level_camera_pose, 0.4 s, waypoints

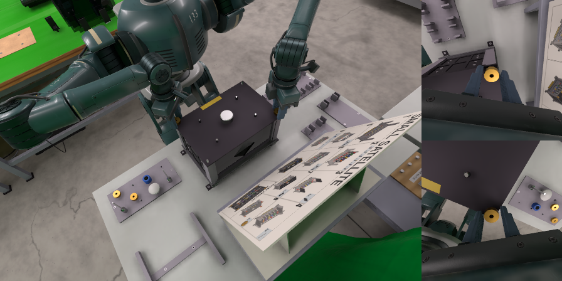R -175 569 441, 0 100 0, -27 0 -96, 32. L 147 570 452, 0 100 0, 18 0 -98, 32. Base. Camera 763, -9 84 53, 99 11 0
R456642360500600500473500404032 L537643363500600500518500402032 B500500500

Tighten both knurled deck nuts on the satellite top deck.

R456642360500600500511500401032 L537642363500600500554500416032
